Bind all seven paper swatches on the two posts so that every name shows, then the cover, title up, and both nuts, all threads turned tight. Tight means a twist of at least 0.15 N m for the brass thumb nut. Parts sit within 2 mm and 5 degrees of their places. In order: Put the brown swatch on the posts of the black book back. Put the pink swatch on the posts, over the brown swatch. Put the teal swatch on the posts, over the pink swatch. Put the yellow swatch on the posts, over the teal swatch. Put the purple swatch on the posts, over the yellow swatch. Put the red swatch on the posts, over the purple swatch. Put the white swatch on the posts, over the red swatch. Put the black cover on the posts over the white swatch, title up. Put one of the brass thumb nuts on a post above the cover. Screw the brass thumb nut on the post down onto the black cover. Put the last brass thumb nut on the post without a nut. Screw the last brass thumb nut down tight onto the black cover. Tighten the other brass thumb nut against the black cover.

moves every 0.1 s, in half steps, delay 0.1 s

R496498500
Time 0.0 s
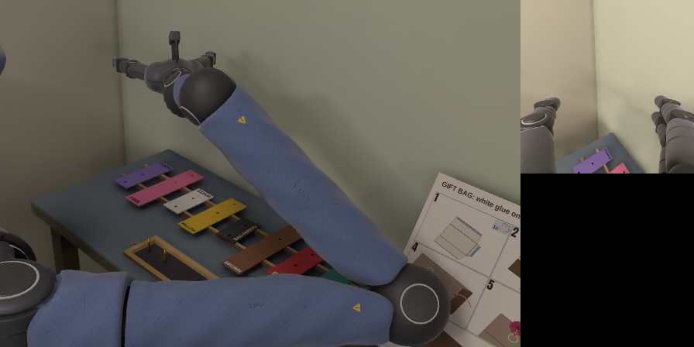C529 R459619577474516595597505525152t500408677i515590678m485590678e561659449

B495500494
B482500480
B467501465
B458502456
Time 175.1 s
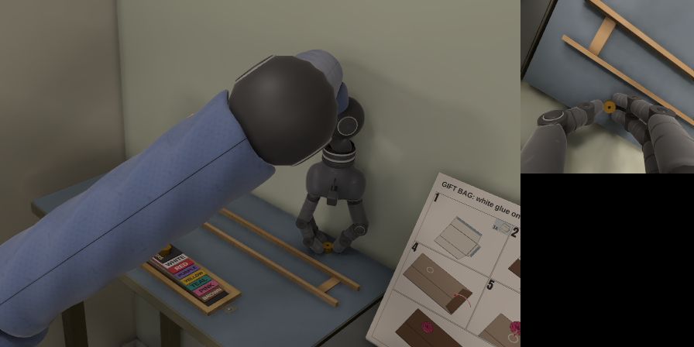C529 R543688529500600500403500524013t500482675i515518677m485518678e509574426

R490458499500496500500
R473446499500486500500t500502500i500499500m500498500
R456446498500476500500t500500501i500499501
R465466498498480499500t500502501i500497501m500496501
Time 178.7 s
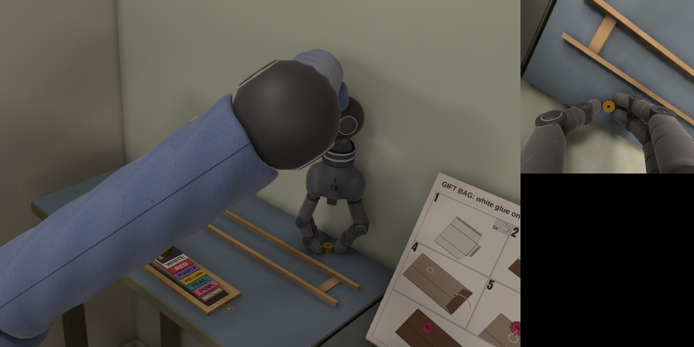C529 R543688529500600500403500523018t500479677i515519678m485520678e511576426

Rt500505500i500494500m500494500
Rt500505500i500494500m500494500
Rt500500499i500499500m500497500
Rt500504498i500497498m500497498
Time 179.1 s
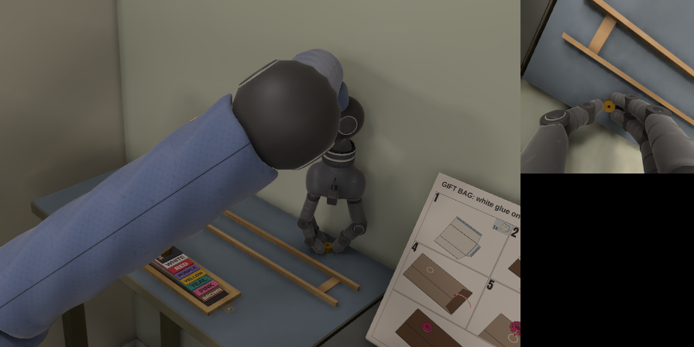C529 R543688529500600500403500523012t500482677i515516679m485517679e511576426

R498500499t500507497i500495497m500495497
Rt500509497i500493497m500494497
Ri500494498
Rm500494498
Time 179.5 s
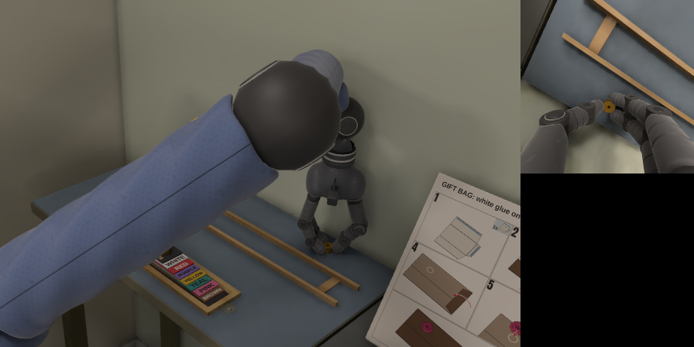C529 R543689529500600500403500523010t500483676i515515678m485516678e511576426

hold
hold
R497492501
R497486501
R496474501e491488501
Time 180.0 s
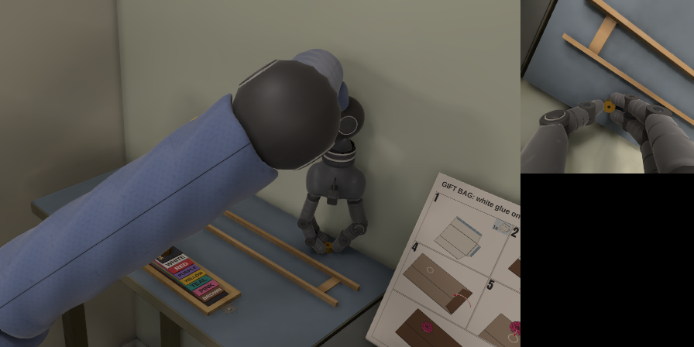C529 R543688529500600500403500523010t500483676i515515678m485516678e510575426

R494464500e487482502
R481452500500492500500e480476497
R465444498500480500500
R446448496500470500500
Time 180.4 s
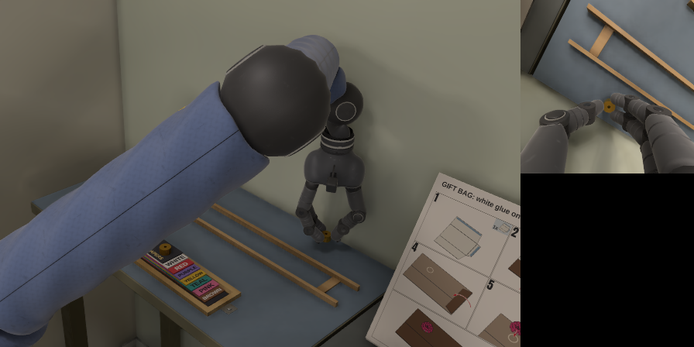C529 R540679529500600500401500517010t500483676i515515678m485516678e505569424

R438462496498466499500
R434480494498464499500
R434490496500462500500
R434494494499462502500e486484485
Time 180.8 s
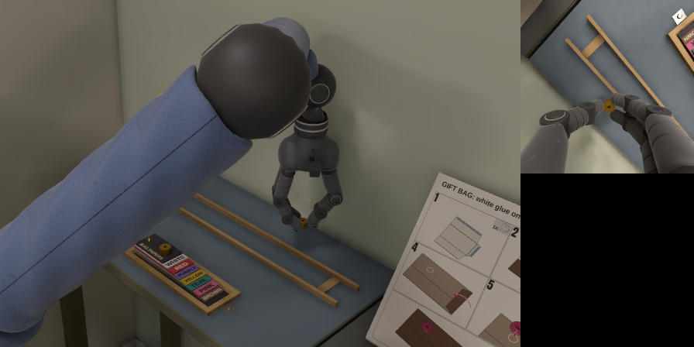C529 R527674528501600500400501490010t500483676i515515678m485516678e501564421

R434496494499462502500e485484488
R432498496499462502500e489488490
R434498496499462502500e489490490
R434496496500462500500
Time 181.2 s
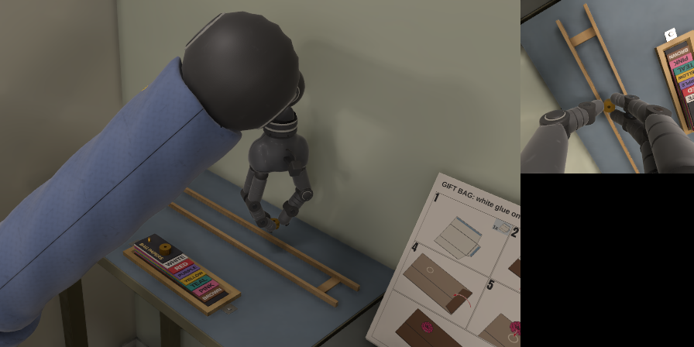C529 R513674527500600500407500463010t500483676i515515678m485516678e497560419

R434498496500462500500
R434498494499462502500
R434496494499462502500
R434496494499462502500e487486495
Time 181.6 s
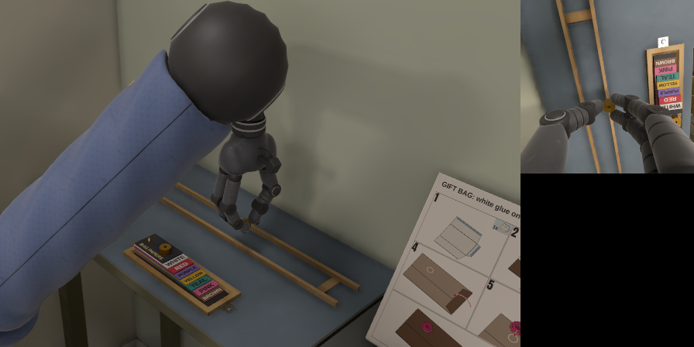C529 R499674525501600500421501438010t500483676i515515678m485516678e494558417

R434498496499464502500e486486497
R432498496500464500500e488488498
R434498496500462500500e489490496
R434498494499462502500e488490498
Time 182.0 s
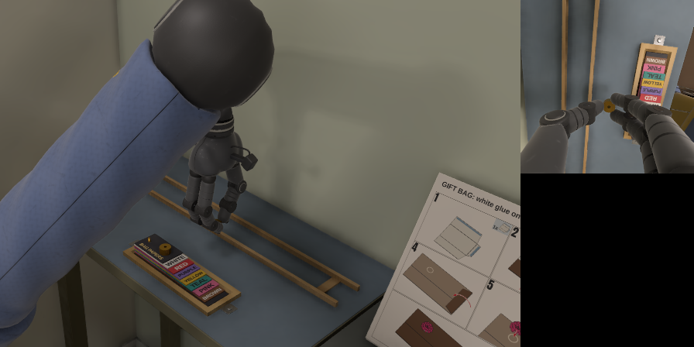C529 R485674524501600500441501419010t500483676i515515678m485516678e490554417

R434498496499462502500
R434498496499462502500
R434496496499462502500
R434498494499462502500
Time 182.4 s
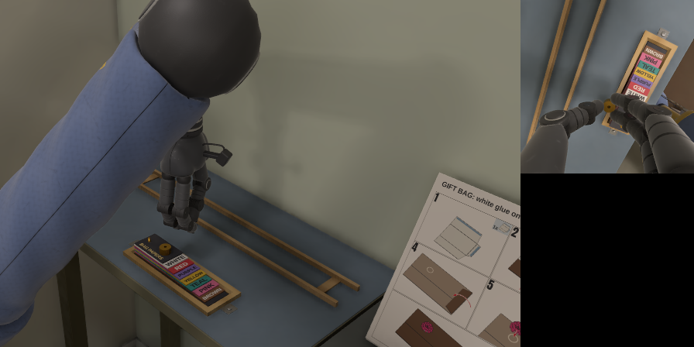C529 R471674523501600500466500406010t500483676i515515678m485516678e487551418

R434498494500462500500e485488501
R434502494500464500500e484488505
R434504496499464502500e489492507
R446508496499470502500
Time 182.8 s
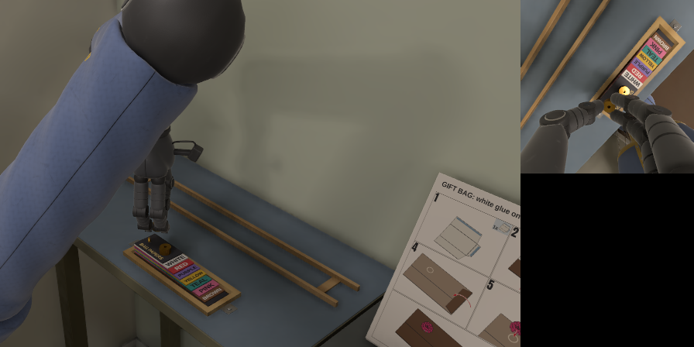C529 R458674522501600500493500400010t500483676i515515678m485516678e483548419

R461508497499478502500
R479504499499488502500
hold
hold
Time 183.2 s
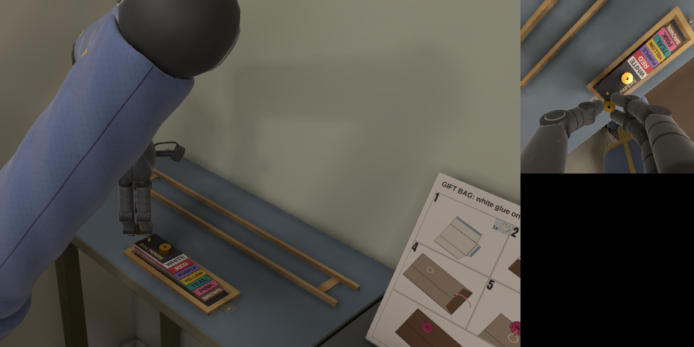C529 R453676521500600500504500400010t500483676i515515678m485516678e483548421

hold
R499500502
R505500504
R509500505
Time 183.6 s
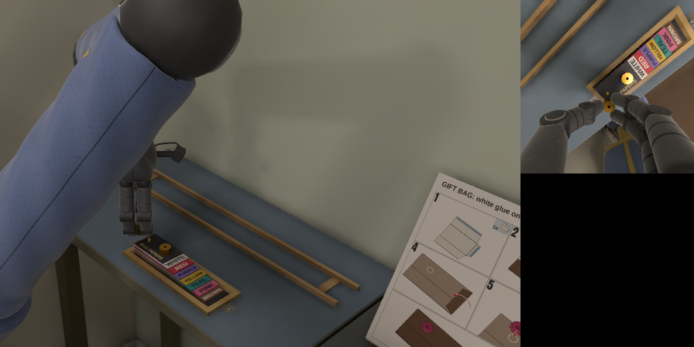C529 R454676522500600500504500400010t500483676i515515678m485516678e483549421

R509500503
R508502503
R507502504
R507502504
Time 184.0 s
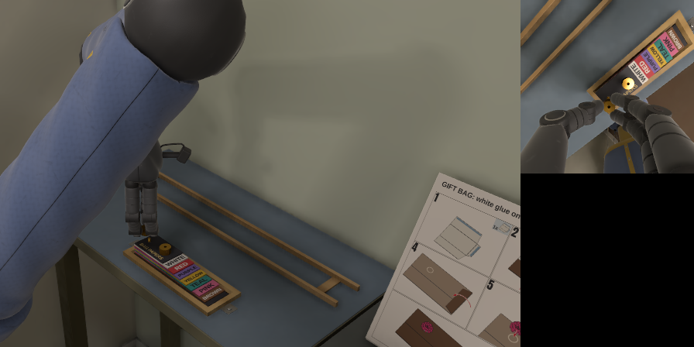C529 R456677522500600500504500400010t500483676i515515678m485516678e484549421

R505504504
R501506503501500498500
R499506502
R497506501
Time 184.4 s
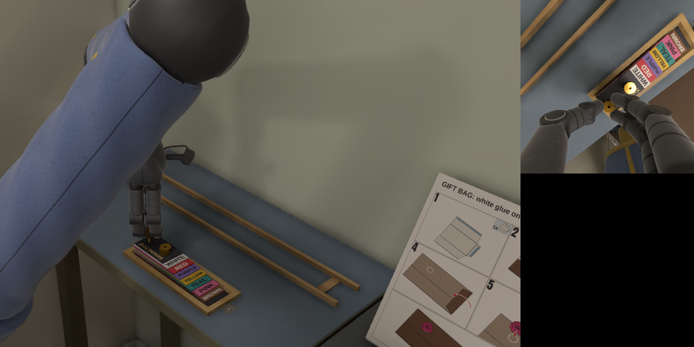C529 R457678523500600500504500400010t500483676i515515678m485516678e485550422

R497506501
R497508501
R498508499e504502499
R497498501e503502499
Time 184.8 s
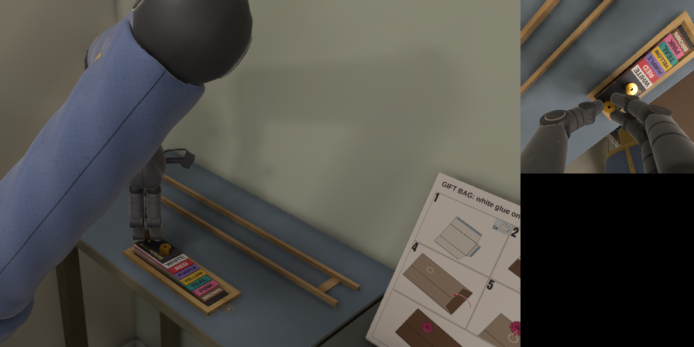C529 R457680523500600500504500400009t500483676i515515678m485516678e486550423

hold
R497498501
hold
hold
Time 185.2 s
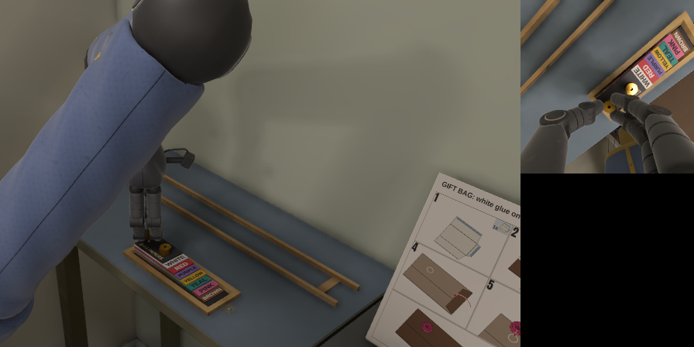C529 R457680523500600500504500400009t500483676i515515678m485516678e486550423

hold
R498498499
R499498497502508501500
R499498497502540501500
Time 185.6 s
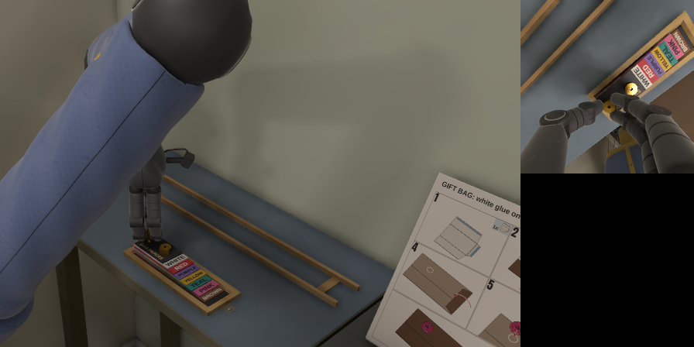C529 R457680523500600500501500400009t500483676i515515678m485516678e486551422

R499498497500576500500e516514497
R499500497500596500500
R499500497500598500500e516512497
R497498497500598500500
